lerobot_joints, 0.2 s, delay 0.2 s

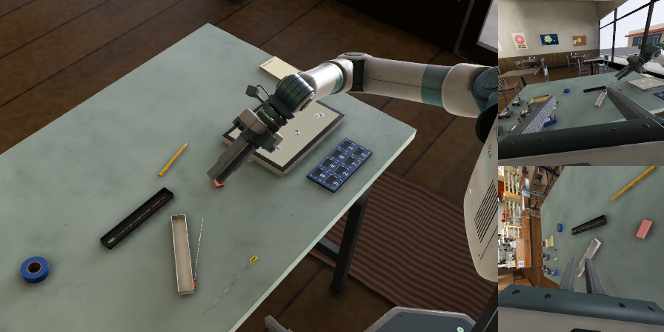R joints 55 42 -50 119 51 -69 -64, 681 -115 155, 61 47 -64, -50 -39 -77, 20. L joints -11 76 17 118 -54 31 -43, 581 377 275, 69 -70 -18, -70 -71 7, 128. Torso joints 650. Camera 562 893 1248, 3 -69 -72, -99 -9 5
{"right_j1.pos": 55.3, "right_j2.pos": 41.6, "right_j3.pos": -50.1, "right_j4.pos": 118.9, "right_j5.pos": 51.4, "right_j6.pos": -68.6, "right_j7.pos": -63.8, "right_grip.pos": 15, "left_j1.pos": -11.1, "left_j2.pos": 75.7, "left_j3.pos": 17.1, "left_j4.pos": 117.5, "left_j5.pos": -53.6, "left_j6.pos": 31.2, "left_j7.pos": -42.6, "left_grip.pos": 100, "t1.pos": 649.6}

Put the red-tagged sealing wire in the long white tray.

{"right_j1.pos": 54.6, "right_j2.pos": 36.7, "right_j3.pos": -49.6, "right_j4.pos": 113.6, "right_j5.pos": 54.1, "right_j6.pos": -70.6, "right_j7.pos": -56.3, "right_grip.pos": 15, "left_j1.pos": -11.2, "left_j2.pos": 75.7, "left_j3.pos": 17.2, "left_j4.pos": 117.6, "left_j5.pos": -53.6, "left_j6.pos": 31.2, "left_j7.pos": -42.6, "left_grip.pos": 100, "t1.pos": 649.7}
